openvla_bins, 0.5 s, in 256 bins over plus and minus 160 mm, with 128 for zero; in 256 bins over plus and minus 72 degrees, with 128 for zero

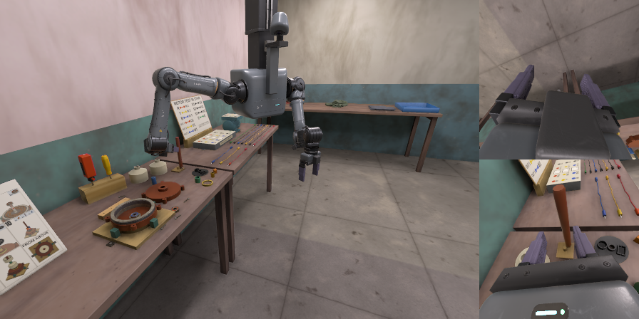R -392 -58 1283, 17 5 98, 98 6 -17, 52. L 343 80 1104, 3 93 38, -81 24 -53, 94. Base. Camera 1374, -3 -92 -38

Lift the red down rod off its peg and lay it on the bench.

135 134 137 132 129 126 142 128 128 128 128 128 128 255 128 128 128
